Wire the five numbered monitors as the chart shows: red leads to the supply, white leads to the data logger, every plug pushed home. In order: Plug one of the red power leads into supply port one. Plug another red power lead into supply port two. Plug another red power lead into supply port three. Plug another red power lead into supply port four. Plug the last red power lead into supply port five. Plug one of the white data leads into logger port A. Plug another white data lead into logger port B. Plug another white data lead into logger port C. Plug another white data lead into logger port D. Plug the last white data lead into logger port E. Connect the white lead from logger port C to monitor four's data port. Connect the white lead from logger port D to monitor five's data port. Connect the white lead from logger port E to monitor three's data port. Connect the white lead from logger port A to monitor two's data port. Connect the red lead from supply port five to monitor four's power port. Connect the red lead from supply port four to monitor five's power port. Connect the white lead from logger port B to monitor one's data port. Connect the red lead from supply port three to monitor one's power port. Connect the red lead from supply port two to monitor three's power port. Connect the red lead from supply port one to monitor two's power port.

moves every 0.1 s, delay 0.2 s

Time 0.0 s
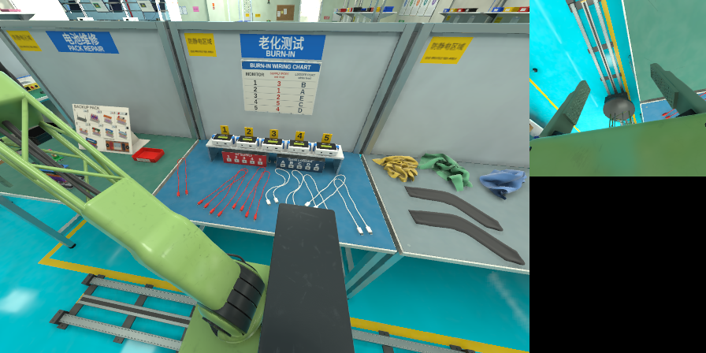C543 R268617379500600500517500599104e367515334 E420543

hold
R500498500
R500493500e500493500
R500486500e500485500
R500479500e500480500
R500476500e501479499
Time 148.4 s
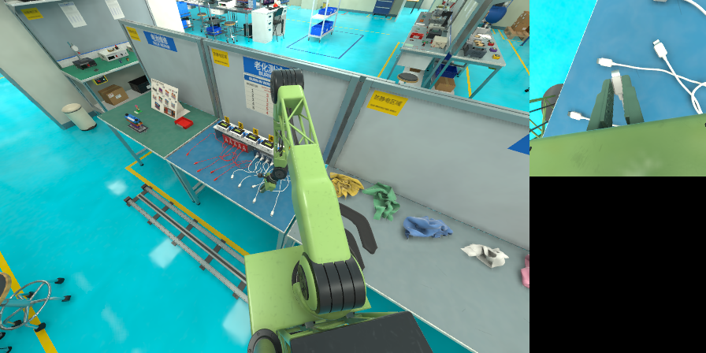C552 R492756420450586497495501600016e523586435 E490552

R500501546501531500500
R503502544501531500500
R506502543500530499500
R510502541500530499500
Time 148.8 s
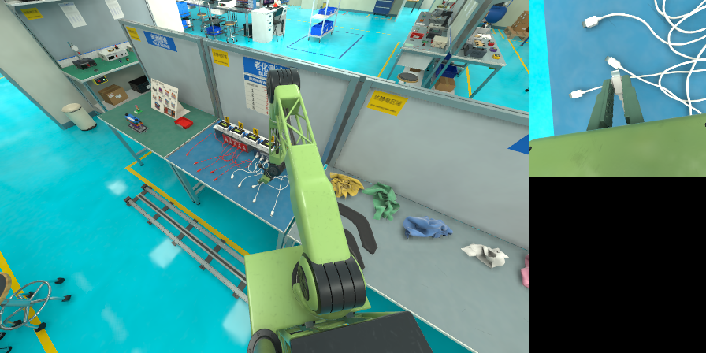C552 R490756441454586520542501591016e519586435 E490552

R513501538501531499500
R515502535501531500500
R517503532500531500500
R519504528500531499500
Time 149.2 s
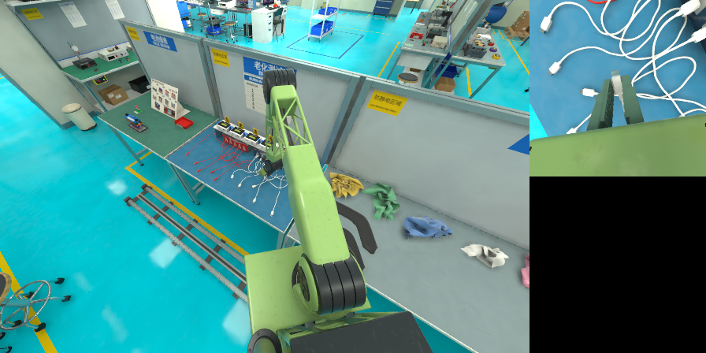C552 R495756459468587538578501563016e515586434 E490552

R520504524500531499500
R521505521501530499500
R522506517500530499500
R522506513500530499500
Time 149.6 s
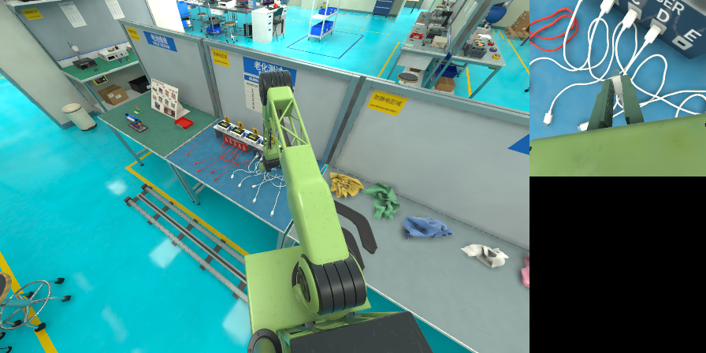C552 R503757471489587549598501520016e511587434 E490552

R522507509500530499500
R522511507500527500500
R523514506500524500500
R523515505500520499500
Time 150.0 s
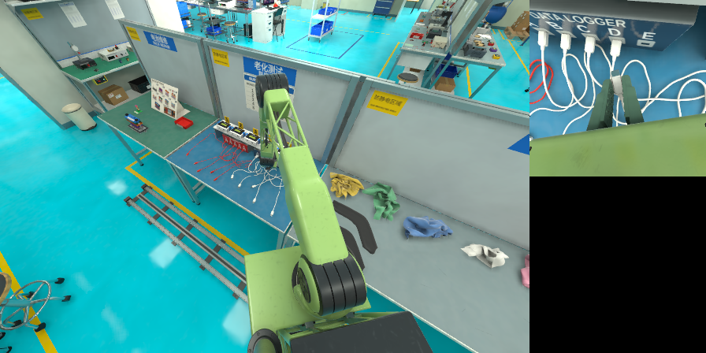C552 R512760477512587549597501475016e508590434 E490552

R520515505500515499500
R514510505500508500500
R508503506500503500500
R503500503
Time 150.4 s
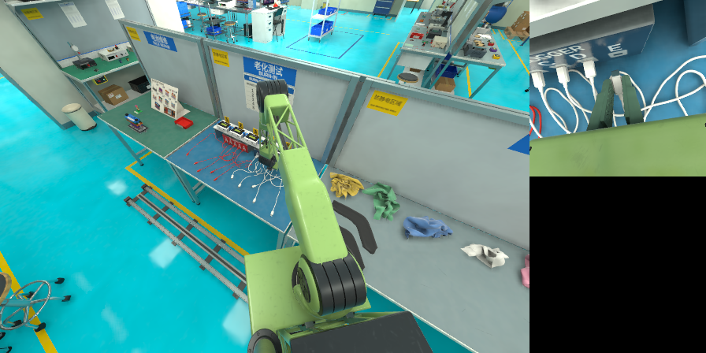C552 R522766480526587543585500447016e509597436 E490552

R501501502
hold
R500500500
hold
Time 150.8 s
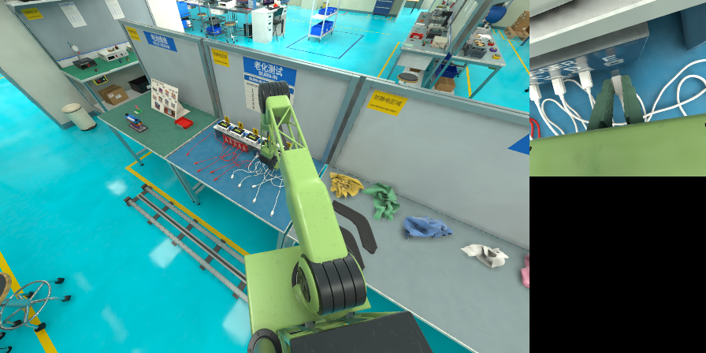C552 R524767482527587542583500445016e511598436 E490552

hold
hold
R501500501
R503500503
R504500504500500499500
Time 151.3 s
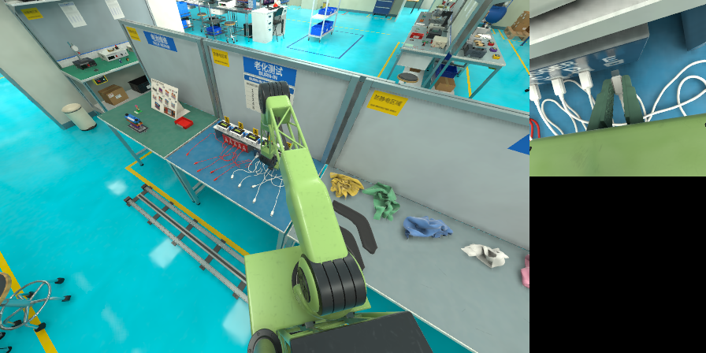C552 R524767482527587542583500445016e511598436 E490552

R503500504
R503500504
R503500504
R503500504
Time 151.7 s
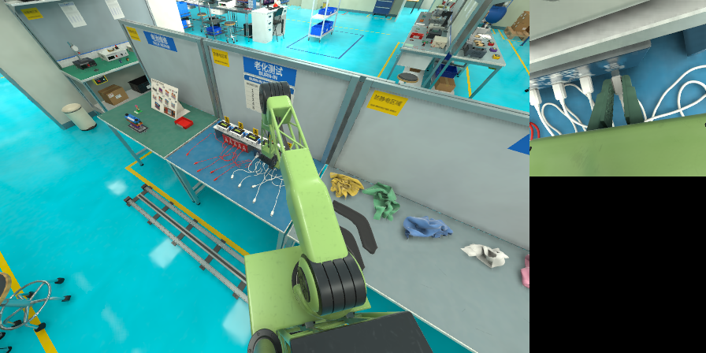C552 R526767483528586542583500445016e512599437 E490552

R504500505
R504500506
R504500507
R505500508
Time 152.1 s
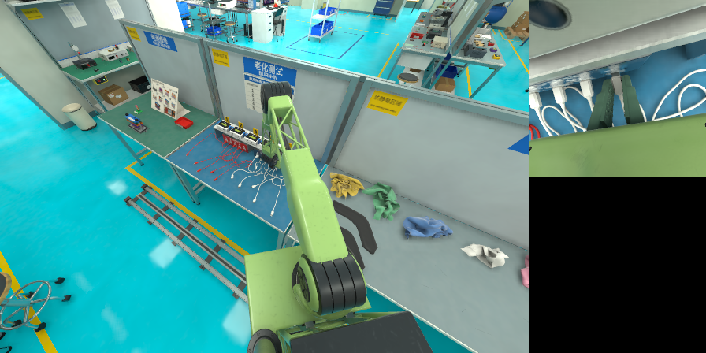C552 R527767485528587541583500445016e513599437 E490552

R505500508
hold
hold
hold
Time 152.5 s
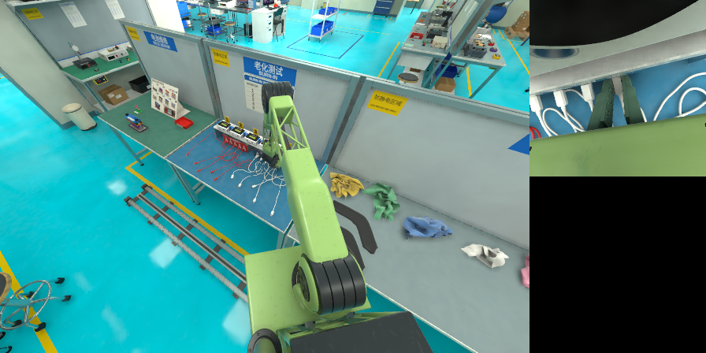C552 R527767486528587541583500445016e514599437 E490552

R502500503
R501500502
R501500501
R501500501
hold
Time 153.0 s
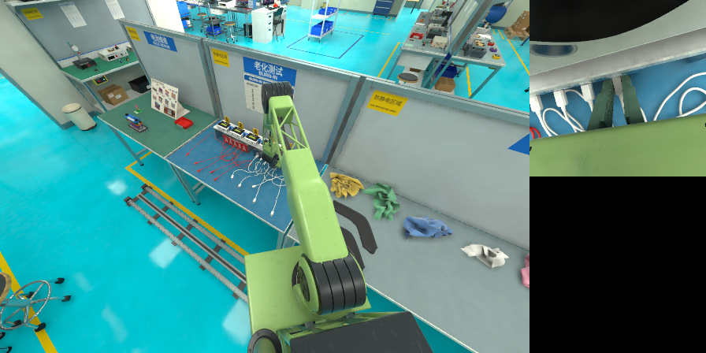C552 R527767485528587542583500445016e514599437 E490552

hold
R501500501501500500510
hold
hold
hold
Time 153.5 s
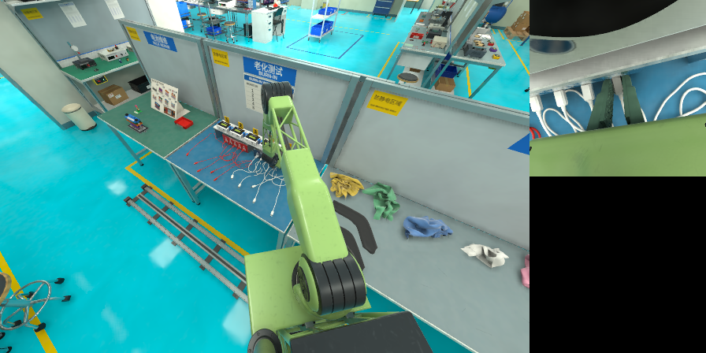C552 R527767486528586542583500445020e514599437 E490552

R499497498
R497492495499500500500
R490485491499497500500
R480481486499492500500
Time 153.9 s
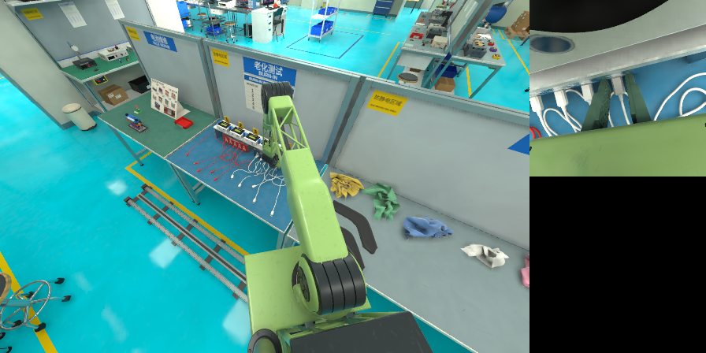C552 R527767485528586543583500445026e513599437 E490552

R472480484500487500500
R467483485500482500500
R466488492500476500500
R467494500500471500500
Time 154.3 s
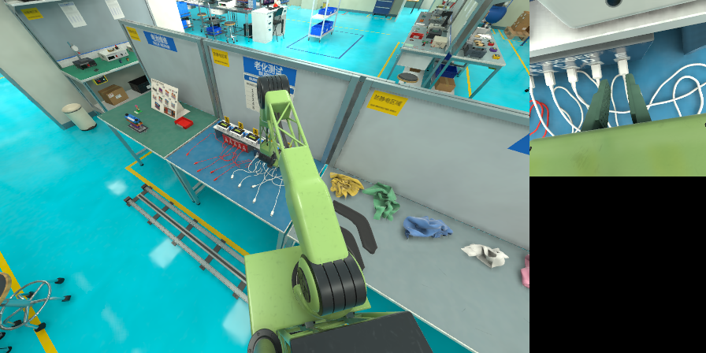C552 R519759480523586545589500455026e508590434 E490552

R468499504499469501500
R469501502499468501500
R470501499500468501500
R470502496500468501500
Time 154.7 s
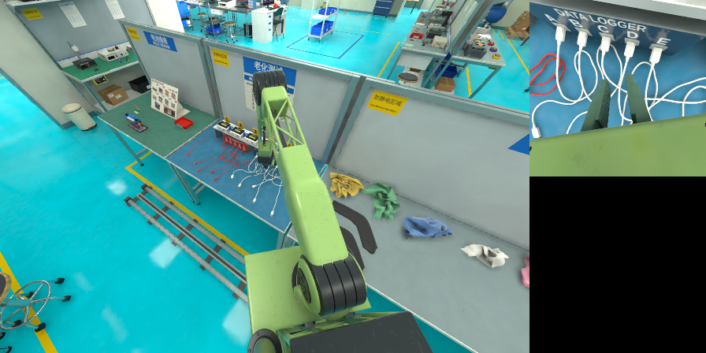C552 R504756478503587550600500495026e506586432 E490552

R472502492500468501500
R474502488500468500500
R476502485500468500500
R478502482500468501500
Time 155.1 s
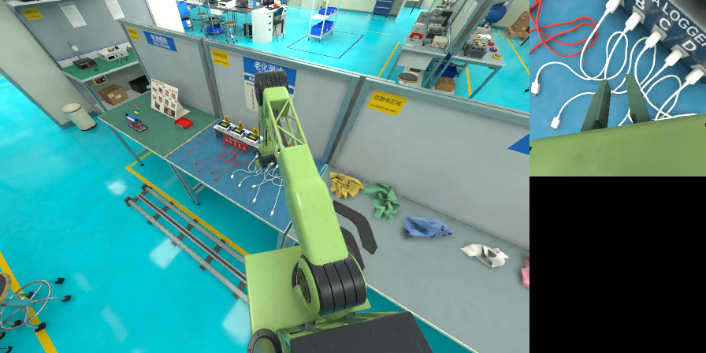C552 R491756476479587545591500542026e508587433 E490552

R482502479500468501500
R485502476500468501500
R488502473499467501500
R492502471499467500500
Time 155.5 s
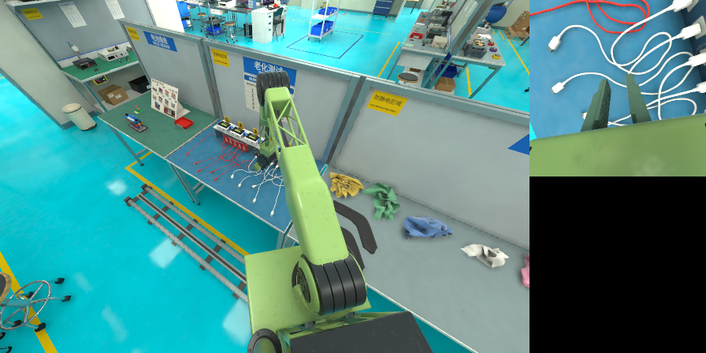C552 R481757468461587530560499580026e509588433 E490552

R496502470500469500500
R499503470500470501500
R503504472499471500500
R506505475499473500500
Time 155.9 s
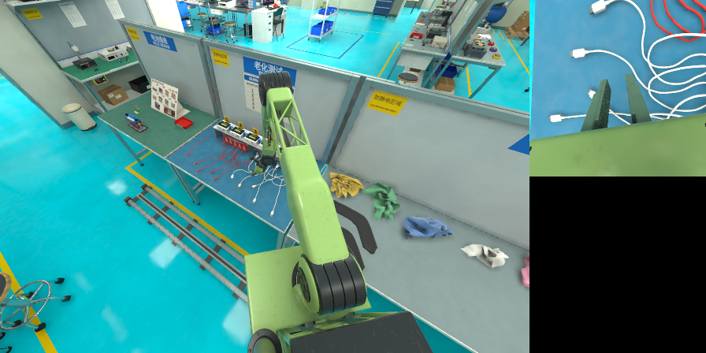C552 R477758456451587508515499599026e511588434 E490552

R506506477499477500500
R507508481500480500500
R506507486500485500500
R504504491499491500500
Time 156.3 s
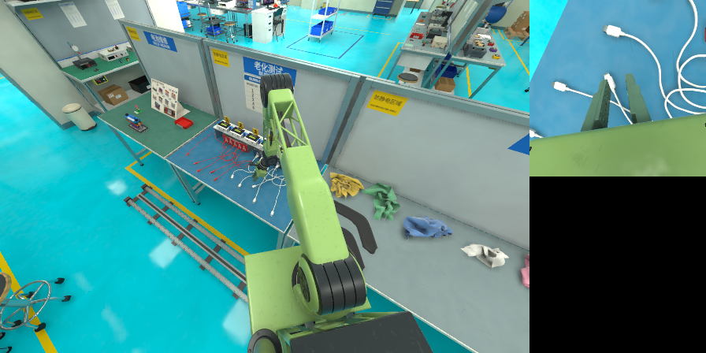C552 R479760444452587488475500597026e512590435 E490552

R502502495500495500500
R501502497
R500501499500499500500
hold
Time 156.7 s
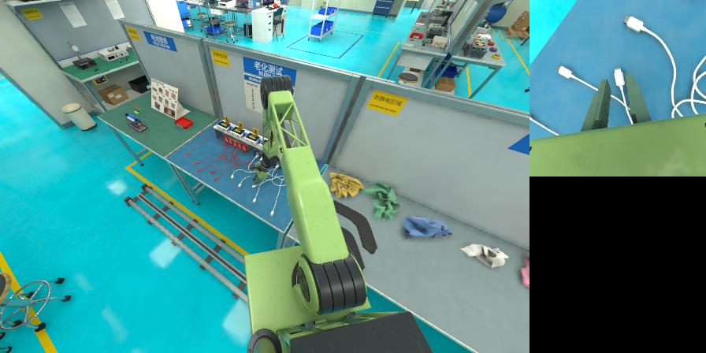C552 R481762439454587480459500591026e513592435 E490552

R500500500
hold
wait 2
R498504500500501500500
R497509499
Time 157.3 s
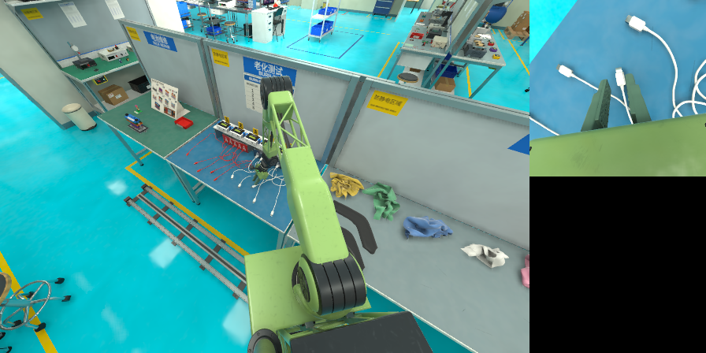C552 R481762439454587480458500591026e513593435 E490552

R496513498499501500500
R495515498499502500500
R496513499
R498511500
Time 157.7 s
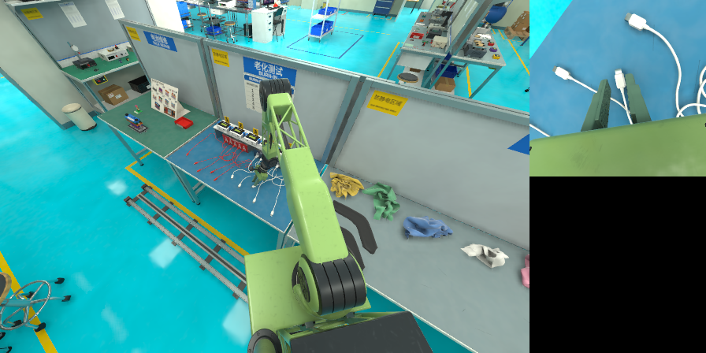C552 R480765439454587480460500592026e512596436 E490552

R500510500
R500509500
R500506500
R500504500
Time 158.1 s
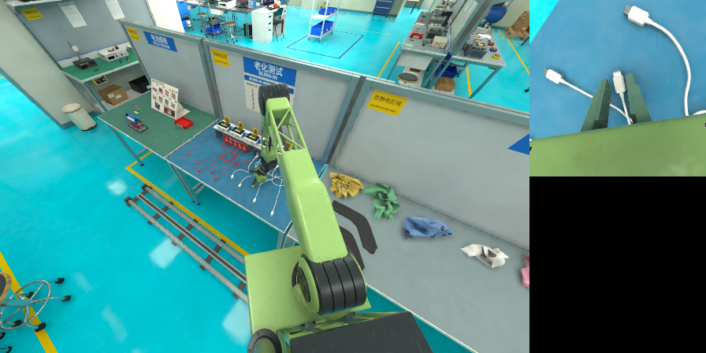C552 R479771438454586480461501592026e510601437 E490552

R500503500
R500502500
R500501500
R500501500500500500474
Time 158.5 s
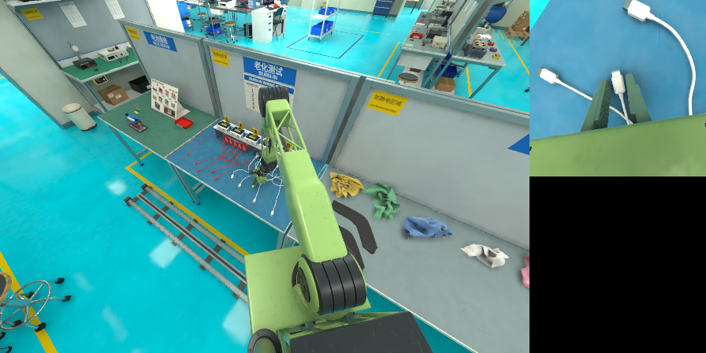C552 R479773438454586480461500592026e510604437 E490552

hold
hold
hold
hold
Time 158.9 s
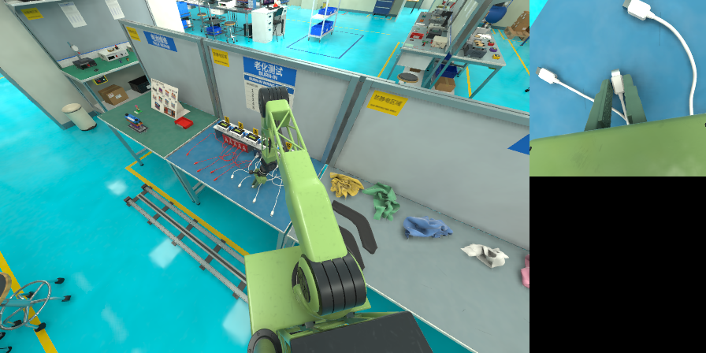C552 R479773438454586480461500592017e510604437 E490552

hold
hold
hold
R500494500
R499486501500501500500
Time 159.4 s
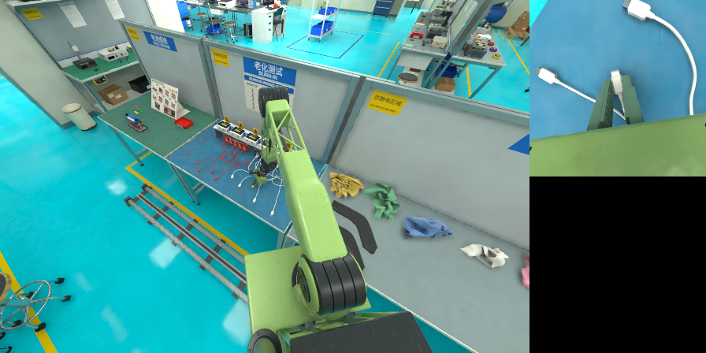C552 R479773438454586480461500592016e510604437 E490552

R498476504500504500500
R497469508500508500500
R495462514500513500500
R493458521500519500500
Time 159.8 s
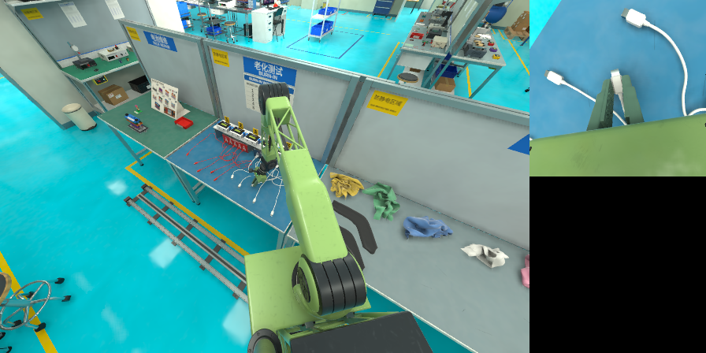C552 R478767439453587481464500593016e511598436 E490552

R491463528500524500500
R491473533500528500500
R491482536500529500500
R493487538500530500500
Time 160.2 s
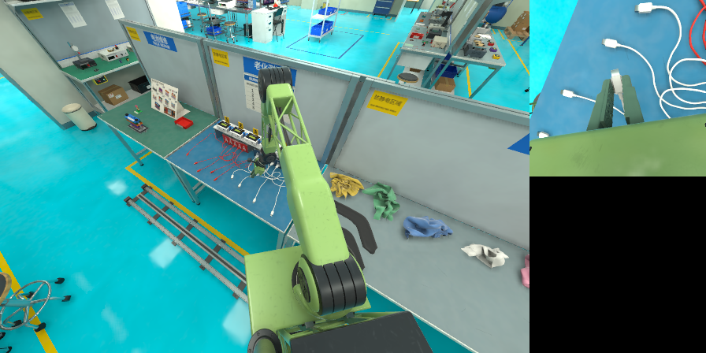C552 R475750448450587495491501600016e510582432 E490552

R497490537501530500500
R501490536501530500500
R505490534500530500500
R507490532500530500500
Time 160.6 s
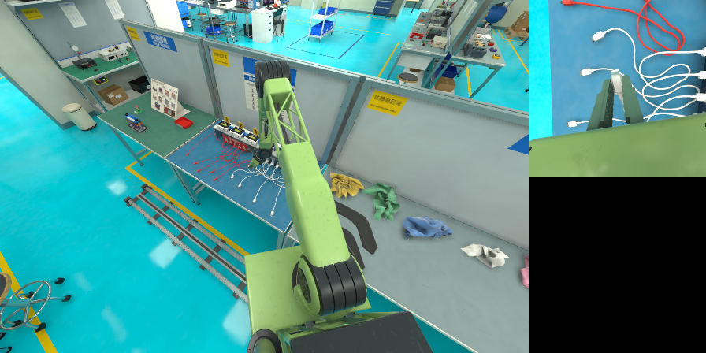C552 R472744464453587517536501593016e508576429 E490552

R510491529501529499500
R511492526501528499500
R513492522500526499500
R514493518500524499500
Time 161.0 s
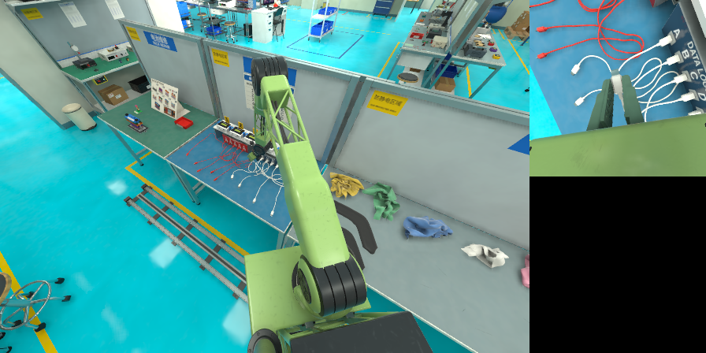C552 R475739478465587536573501568016e504573427 E490552

R514494515501523499500
R513494512500522499500
R513494510500521500500
R514495508500520500500
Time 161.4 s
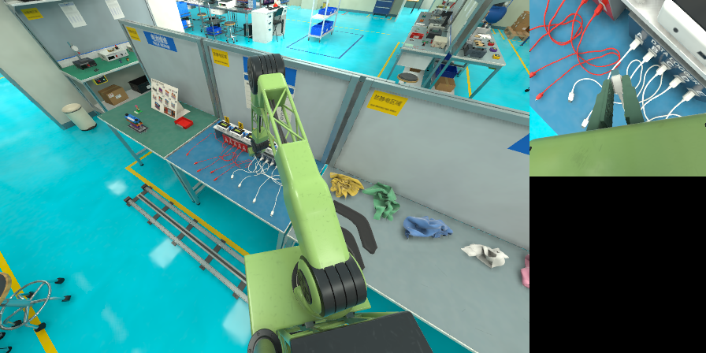C552 R481736487481587546593501536016e501571426 E490552

R514496506500519499500
R513496505500519499500
R514496504500520499500
R515497502500520499500
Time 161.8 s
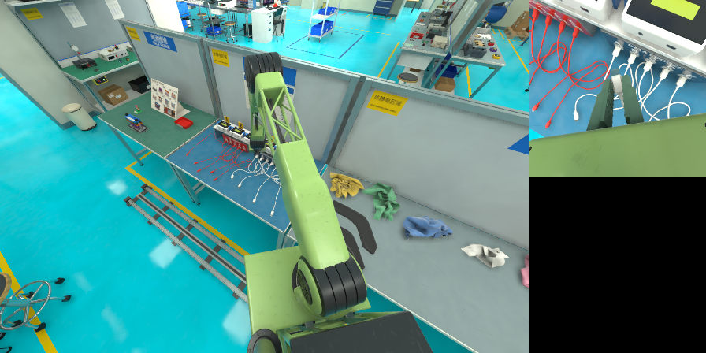C552 R487734491496587550600501505016e499569424 E490552

R514498499500520500500
R515499499500521500500
R517503500500521499500
R518509501500518499500
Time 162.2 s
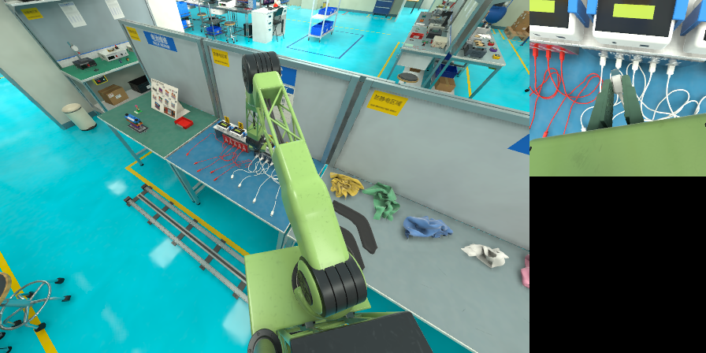C552 R493732491512587548597501475016e497568424 E490552

R519513504500515500500
R517512506500511500500
R511508506500506500500
R506503505
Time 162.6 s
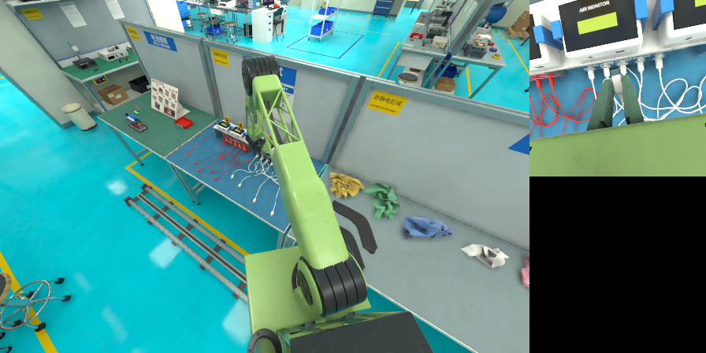C552 R501735492525587543586501449016e497573425 E490552

R503500504
hold
hold
hold
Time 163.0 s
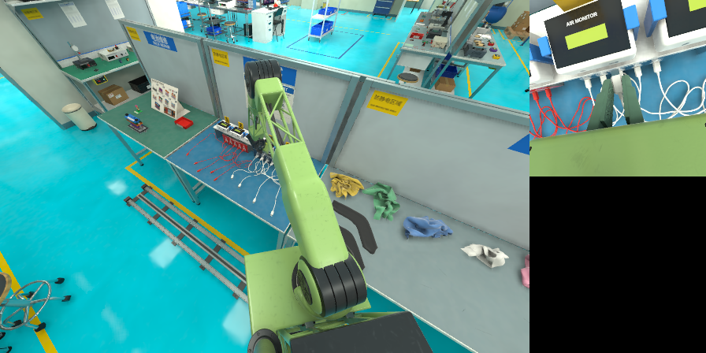C552 R504738495527587542583501445016e499575427 E490552

hold
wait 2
R501500500501500499500
R502500502502500498500
R503500503
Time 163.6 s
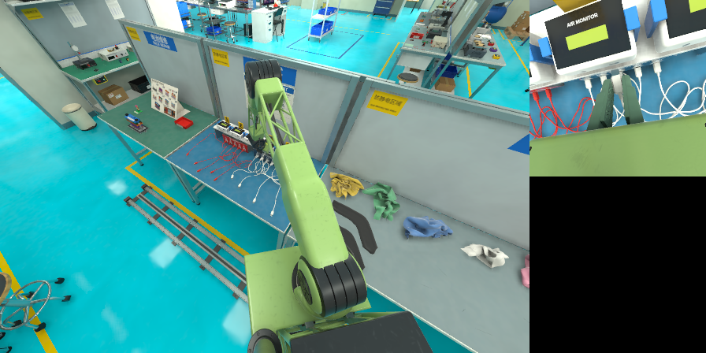C552 R505738495527587542583501445016e499575427 E490552

R503500504501500499500
R504500504
R503500504
R503500505
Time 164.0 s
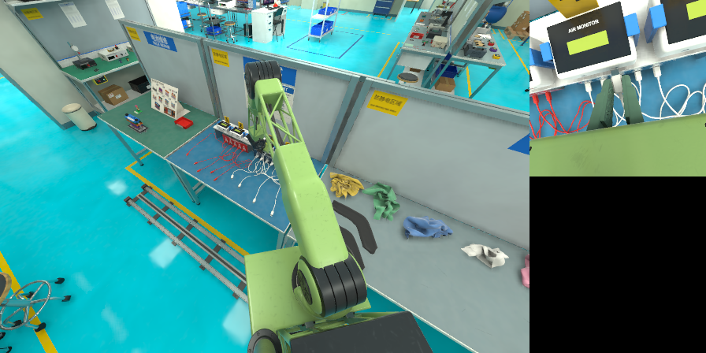C552 R506738496529585544583500445016e499576427 E490552

R503500506
R504500506
R504500507
R505500507
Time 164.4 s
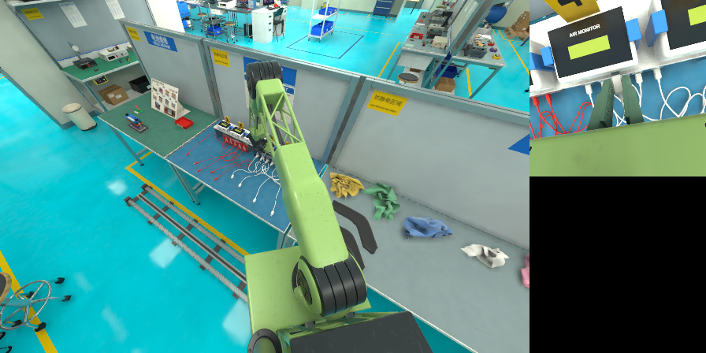C552 R507738497529585543583500445016e500577428 E490552

R504500507
R504500505
hold
R503500505
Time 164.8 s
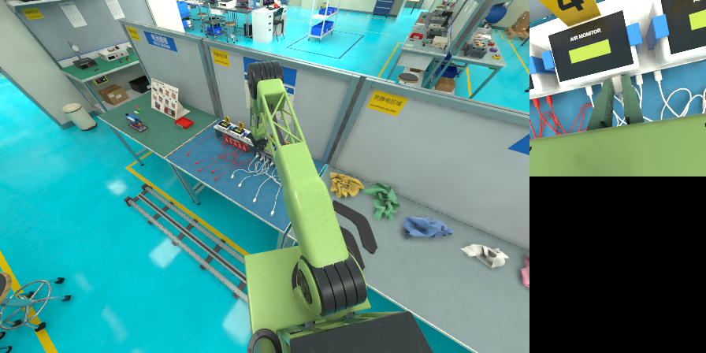C552 R508738499528586543583500445016e501577428 E490552

R502500504
R502500502
R501500501
hold
hold
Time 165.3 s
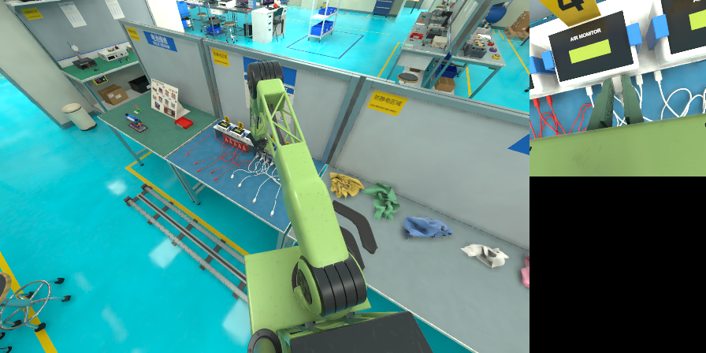C552 R507738498528585543583500445016e501577428 E490552

R500500500500500500500
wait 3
R500500500500500500510
hold
hold
R500500500
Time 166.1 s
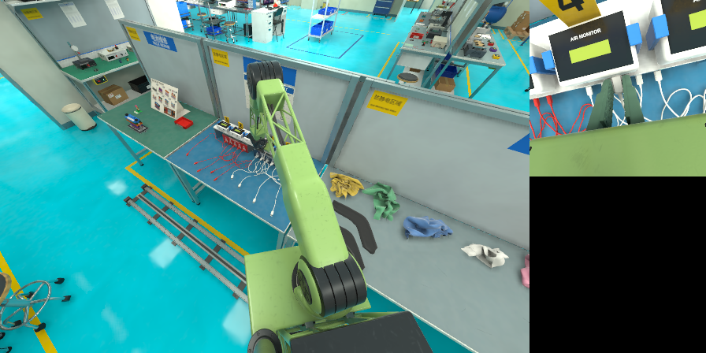C552 R507738498529585544583500445021e501577428 E490552

R500499499
R498494497499500500500
R495489494499499500500
R487486491499495501500
R479486490499489501500
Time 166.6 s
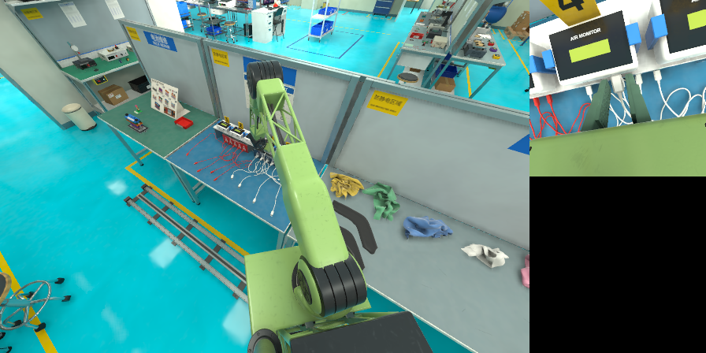C552 R507737498529586543583500445026e500576427 E490552

R474490491499483500500
R470494492499478500500
R472499494500478500500
R477502496500479500500
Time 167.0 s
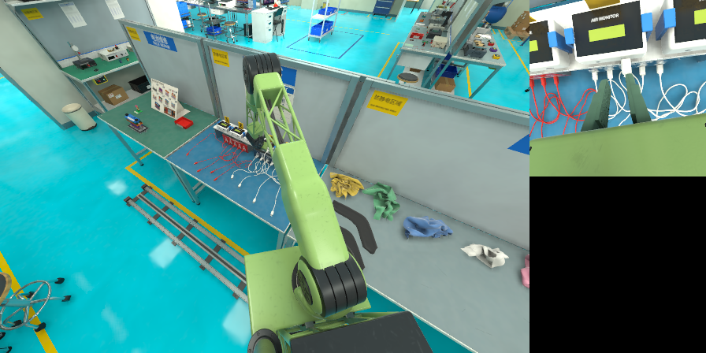C552 R498731494521586546591500459026e498569424 E490552

R479505497500479500500
R480505496500480501500
R480505494500480501500
R481505493500480500500
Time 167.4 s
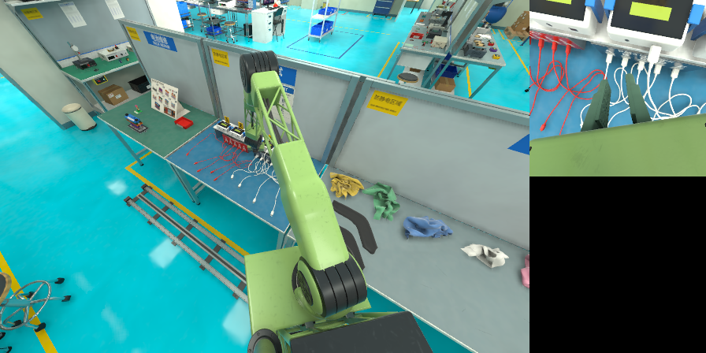C552 R487731492505586550600499492026e496568423 E490552

R481505491499480500500
R480505490499480501500
R481505489500480501500
R481506486500478500500
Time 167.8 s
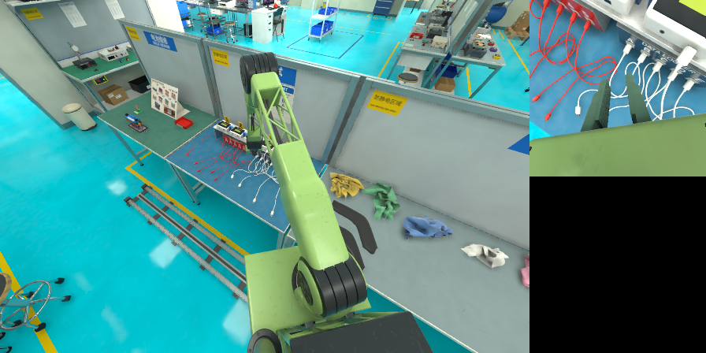C552 R479734488490587549598499522026e496569423 E490552

R480506482500477500500
R480505479500476501500
R480506476500474501500
R481507473500472501500
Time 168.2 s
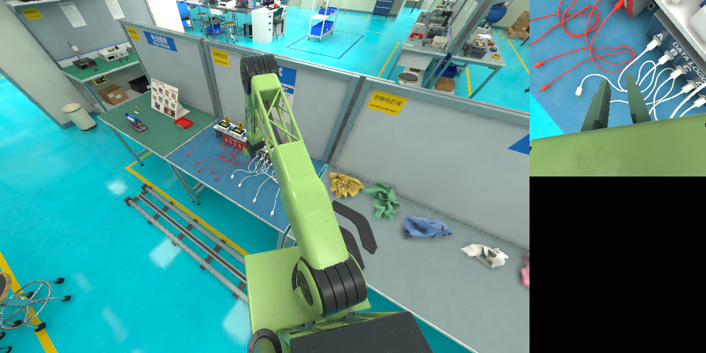C552 R470736482474587543585499553026e496571424 E490552

R483507468500471500500
R485507465500470500500
R488508462499469501500
R492509460499469501500
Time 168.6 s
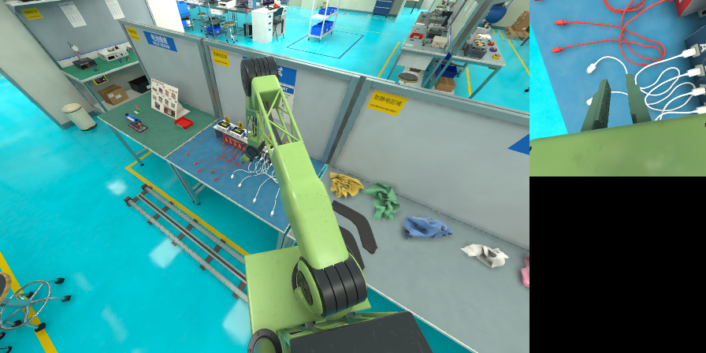C552 R462739470459587529556499583026e496572425 E490552

R496508459499469500500
R498507459500469500500
R503508459500469501500
R507508459499469500500
